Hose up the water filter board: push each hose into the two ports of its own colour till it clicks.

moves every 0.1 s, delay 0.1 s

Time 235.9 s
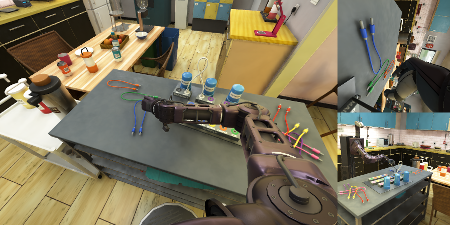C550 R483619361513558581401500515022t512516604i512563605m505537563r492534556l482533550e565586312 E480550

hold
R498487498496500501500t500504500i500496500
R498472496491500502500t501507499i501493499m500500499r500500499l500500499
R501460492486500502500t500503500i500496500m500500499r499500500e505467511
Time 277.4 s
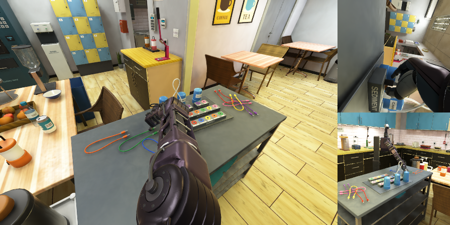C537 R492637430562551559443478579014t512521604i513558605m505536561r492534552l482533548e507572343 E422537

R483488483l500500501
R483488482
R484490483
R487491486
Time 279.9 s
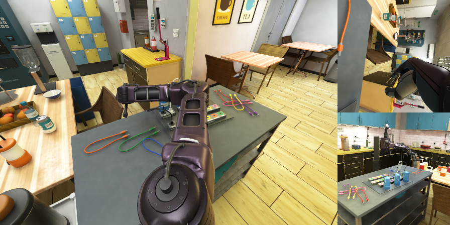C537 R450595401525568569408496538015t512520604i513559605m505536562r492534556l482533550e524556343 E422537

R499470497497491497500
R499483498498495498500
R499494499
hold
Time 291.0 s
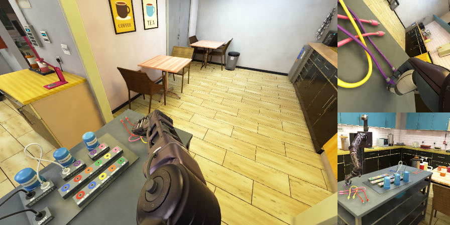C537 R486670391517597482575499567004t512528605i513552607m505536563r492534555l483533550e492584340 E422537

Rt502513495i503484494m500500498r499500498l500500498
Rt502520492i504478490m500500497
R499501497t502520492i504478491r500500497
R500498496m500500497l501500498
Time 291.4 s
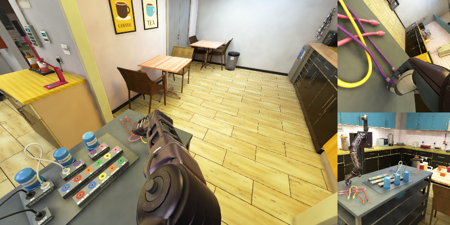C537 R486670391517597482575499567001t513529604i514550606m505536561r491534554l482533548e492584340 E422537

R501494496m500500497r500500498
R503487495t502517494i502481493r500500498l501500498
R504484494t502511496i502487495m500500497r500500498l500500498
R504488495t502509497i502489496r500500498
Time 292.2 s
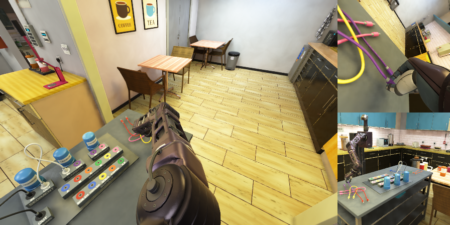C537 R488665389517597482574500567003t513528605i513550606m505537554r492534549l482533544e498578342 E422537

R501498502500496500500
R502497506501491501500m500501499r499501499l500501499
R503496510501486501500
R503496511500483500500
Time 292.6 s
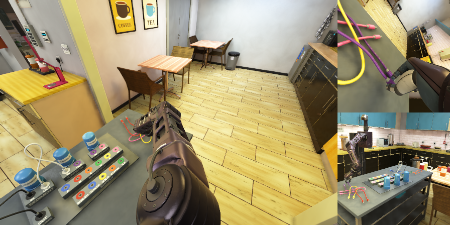C537 R489664391518597484566500575003t513528605i513550606m505537553r491535548l482535543e500576343 E422537

R504496512500482500500
R504497511501482501500
R504497511501482501500
R503498510501482501500
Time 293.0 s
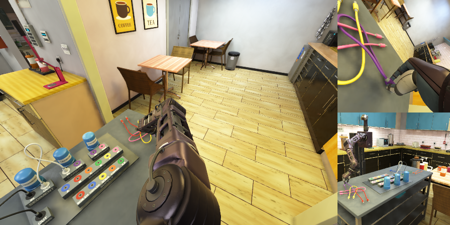C537 R490663396521597489547500588003t513528605i513550606m505538553r491535547l482535543e504574343 E422537

R503498509500482501500
R503499509500482501500
R503499509500482501500
R502499508501482501500
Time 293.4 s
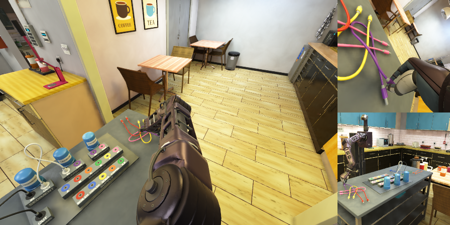C537 R492663401522597495522500598003t513528605i513550606m505538553r491535547l482535543e508572344 E422537

R502499507501482501500
R502500506500482501500
R502501506500482501500
R502501506500482501500
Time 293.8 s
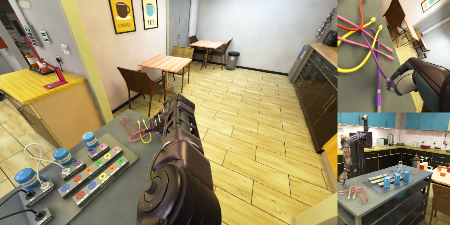C537 R492663405521598501496500600003t513528605i513550606m505538553r491535547l482535543e511570344 E422537

R502502505500482501500
R502502505500483501500
R501502504500483501500
R501502503500482501500
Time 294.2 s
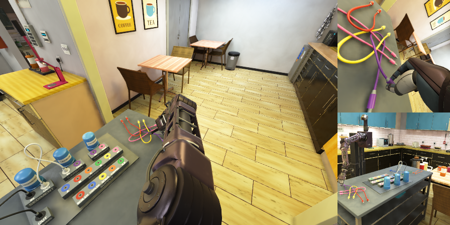C537 R493664408519598507467500594003t513528605i513550606m505538553r491535547l482535543e513570343 E422537

R501503502500481501500
R500504501500482501500
R501506501500484500500t499511496i502490497r500501499
R502506501500487500500
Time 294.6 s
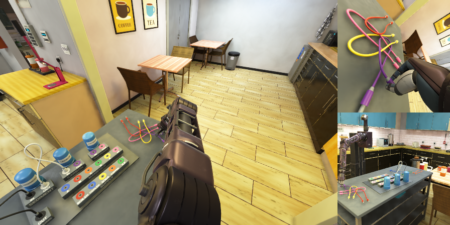C537 R493666409516598510446500584003t514528605i513550606m505538553r491535547l482535543e514573343 E422537

R502506500500492500500
R501505500
R500504499
hold
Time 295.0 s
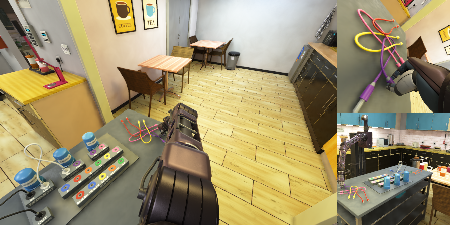C537 R494669410515598512438500578003t514529604i514551606m505538553r491536547l482535543e514579341 E422537

hold
hold
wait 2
R500499497
hold
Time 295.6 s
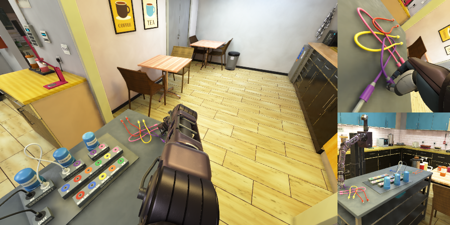C537 R494669410515598512438500578003t514529604i513551606m505538553r491536547l482535543e514579341 E422537

hold
hold
hold
R500501498t498507498i501490497r500500501
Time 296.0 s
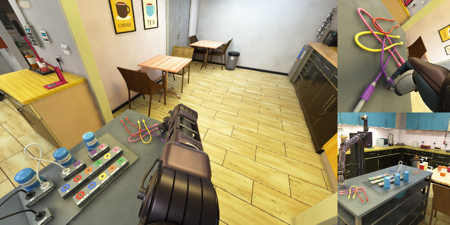C537 R494669410515598512438500578003t514529604i513551606m505538553r491536547l482535543e515579341 E422537

R500503498501500499500t498506499i501492498m500500501l500500501
R499503497504500495500t498505499m500500502r500499502l500500502
R498501496508500490500i501493498m500499503r500499502l500499502
R498502496511500487500r500499502
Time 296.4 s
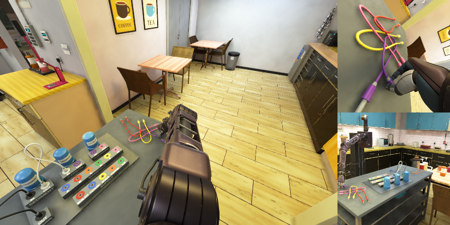C537 R494670410522596517438500579003t513528605i513551606m505537555r491535549l482534544e514579342 E422537

R498502496511499486500m500500502l501499501
R498502496511499486500
R498502497511500486500
R498502497511500486500
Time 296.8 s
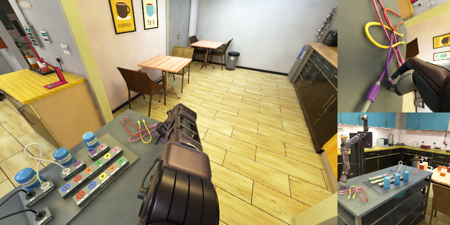C537 R494670410538587531438500578003t513528605i513551606m506537557r492534550l482533545e514579342 E422537

R498502497511500486500
R498502497511500487500r500500501l500500501
R498502497510500488500m500500501
R499501498506500492500
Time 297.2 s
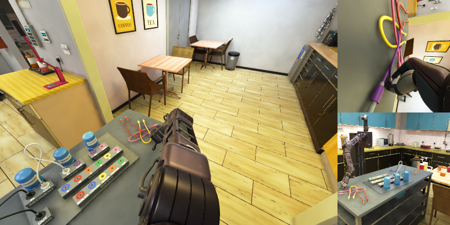C537 R494670409555571544438500578003t512528605i513551606m506537557r492534551l482533546e510584340 E422537

Rt499505498
R500500499501500499500
Ri501494498
hold
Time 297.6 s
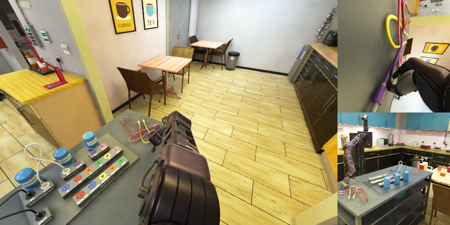C537 R494671409557568546438500578004t512528604i513551606m506537558r492535551l482533546e509586340 E422537

Rt500508498i501492498r500500501
Rt501512496i502488496m500500499r500500499
Rt502515495i503485495m500500498r500501498l500501498
Rt502516495i503483494
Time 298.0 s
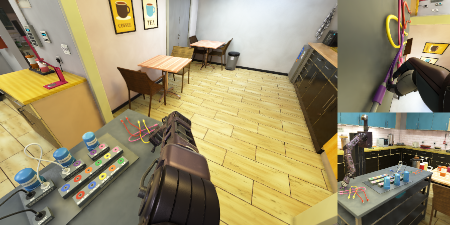C537 R494671409557568546438500578003t512529604i513551606m506537557r492535551l482533546e509586340 E422537

R500499499m500500498r500500498
R500495498t502518493i503480492m500500498r500501498l500501498
R499489499t502516494i503482493m500500498
R498479499498501502500t501514495i502485494m500500498r500501498
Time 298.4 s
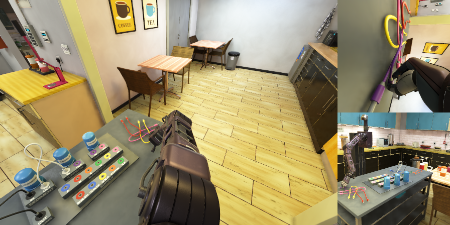C537 R494669409557568546438500578002t512529604i513550606m506537555r492536548l481535544e510585340 E422537

R498470500496503504500
R497463500494505508500t501515495i502483494
R495460501492507512500t502513496i503484495
R494459501491508514500
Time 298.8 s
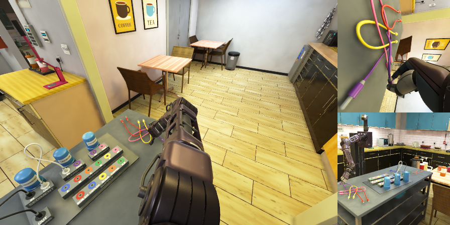C537 R492655409552577536443500582002t512529604i513551606m506537553r492536547l481535543e515569343 E422537

R493459501490508514500t502515495i503483494
R491459501491508514500t501514495i502484494
R489460501492508515500
R488462501492508515500
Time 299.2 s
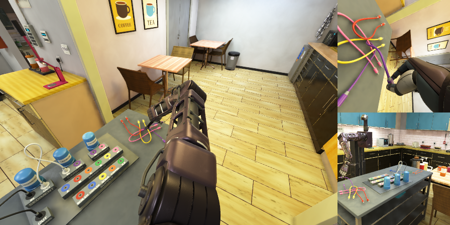C537 R488639410537591520454500589002t513529604i513550606m506537553r492536547l481535543e520555343 E422537

R486462501492508515500t501517494i503482493
R485462501493508515500t502519492i504479491
R485462501494508516500t503522491i505477490
R485463500494508516500t503524489i505474488
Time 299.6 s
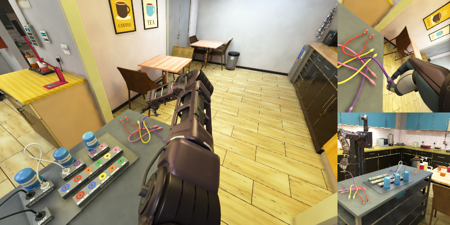C537 R482625410521598508463500593002t512529604i513550606m506537553r492536547l481535543e522549342 E422537

R484464500494508516500t504527488i506472486
R484464500495508516500t504528487i506471485
R484465500495509517500
R484465500496509517500e507500498
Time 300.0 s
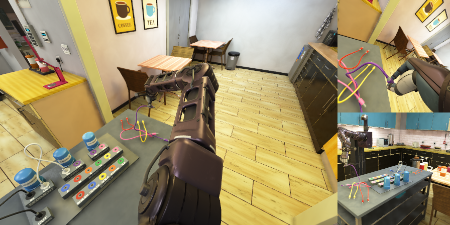C537 R474608411494600499476500597001t512530604i513550606m506537553r492536547l481535543e526543340 E422537

R483464500497508517500e506501499
R483465500497508516500
R483466500497508516500
R482466499498508517500
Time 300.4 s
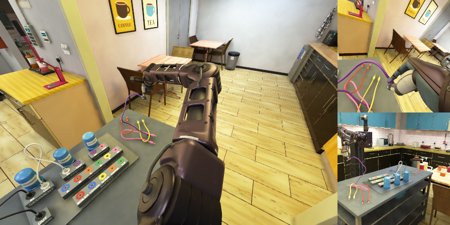C537 R466593411470595496488500599001t512530604i513550606m506537553r492536547l481535543e528542340 E422537

R482466499499508517500
R482466499499508517500
R483466499500508517500
R482466499500508517500
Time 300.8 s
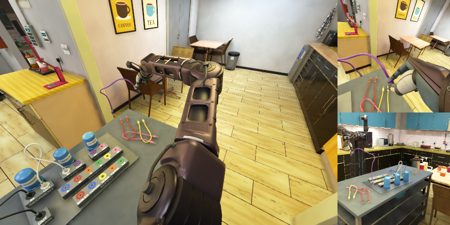C537 R459580412450587499499500600001t512530604i513550606m506537553r492536547l481535543e529542339 E422537

R482467499501508517500t503521491i504478490m500501499
R484473498501507514500t503517493i503481492
R488478498501505511500t504520492i504478491
R493488499501503507500t504523490i505476489
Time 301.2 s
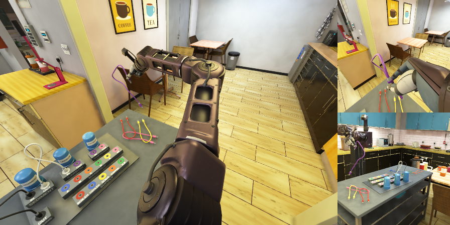C537 R452567412433574507510500600002t513529604i513550606m506538552r492536547l481535543e529541339 E422537

R497496499t503526488i505473487
Rt503528486i506471485
hold
hold
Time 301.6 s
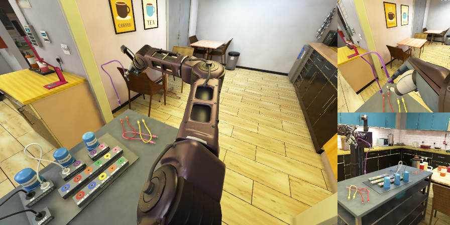C537 R451565412430571508512500599002t513530604i513550606m506538552r492536547l481535543e529541339 E422537

Rt504527487
hold
hold
hold
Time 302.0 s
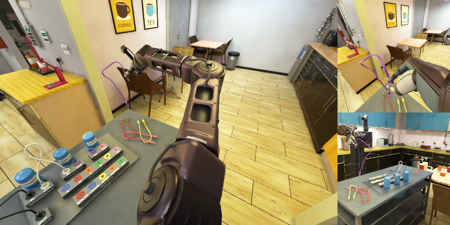C537 R451565412430571508511500599002t513530604i513550606m506538552r492536547l481535543e529541339 E422537

hold
hold
hold
hold
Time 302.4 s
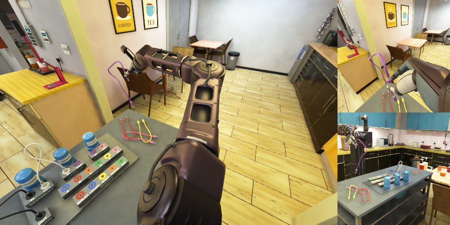C537 R451565412430571508512500599002t513530604i513550606m506538552r492536547l481535543e529541339 E422537

hold
hold
hold
hold
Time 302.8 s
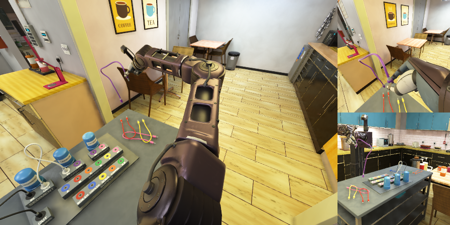C537 R451565412430571508511500599002t513530604i513550606m506538552r492536547l481535543e529541339 E422537

hold
hold
hold
hold
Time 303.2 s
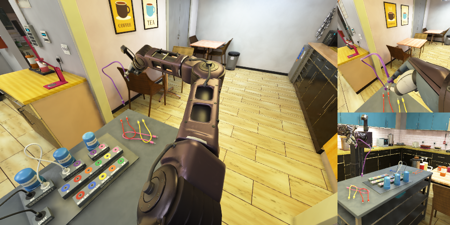C537 R451565412430571508511500599002t513530604i513550606m506538552r492536547l481535543e529541339 E422537

hold
hold
hold
hold
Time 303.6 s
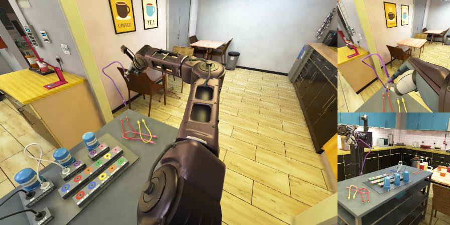C537 R451565412430571508511500599002t513530604i513550606m506538552r492536547l481535543e529541339 E422537

hold
hold
hold
hold
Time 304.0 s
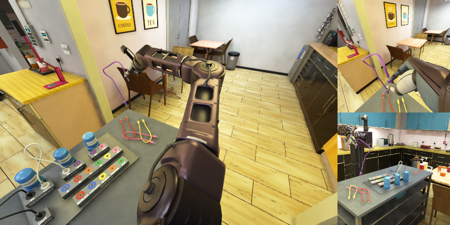C537 R451565412430571508511500599002t513530604i513550606m506538552r492536547l481535543e529541339 E422537

hold
hold
hold
Rt502527487
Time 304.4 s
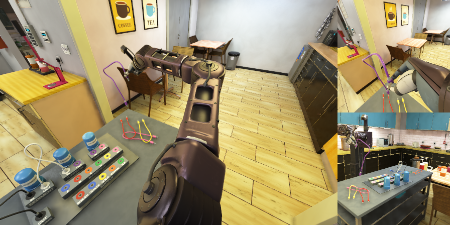C537 R451565412430571508511500599002t513530604i513550606m506538552r492536547l481535543e529541339 E422537

hold
hold
hold
hold
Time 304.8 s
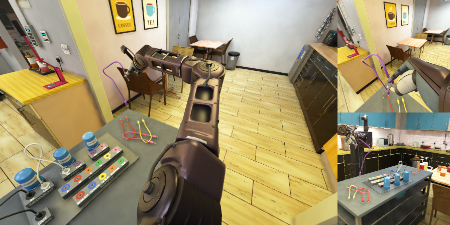C537 R451565412430571508511500599002t512530604i513550606m506538552r492536547l481535543e529541339 E422537

hold
hold
hold
hold
hold
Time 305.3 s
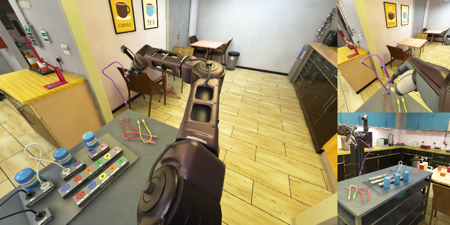C537 R451565412430571508511500599002t512530604i513550606m506538552r492536547l481535543e529541339 E422537

R499487500
R499476503
R498469506500500502500
R498467508501500505500
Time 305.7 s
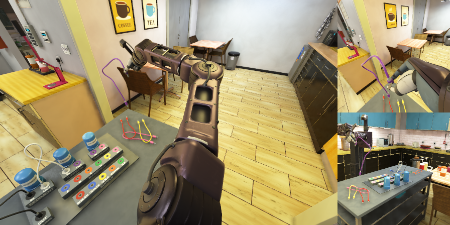C537 R451559414430571508511500599002t512530604i513550606m506538552r492536547l481535543e528541339 E422537

R499474509502501510500
R499484510502501515500
R499492513502501517500
R499498516502500516500
